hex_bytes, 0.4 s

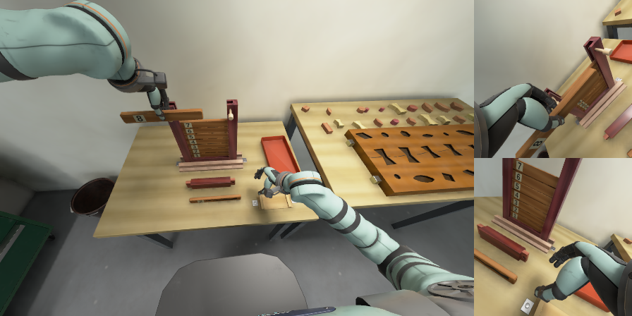R 87 509 267, -39 92 -3, -8 0 100, 49, tips 13 8 104, 18 70 106, 3 70 106. L -190 266 342, 0 100 -9, 4 -9 -100, 7, tips 13 -30 105, 18 -51 104, 3 -49 103. Base. Camera 1346, 1 80 60, 100 -2 0

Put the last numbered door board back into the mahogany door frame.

7FB80380080080080063B800800800800800800800800800AFD47E7937DD8087F9FFF800800800800800800800800800800800800
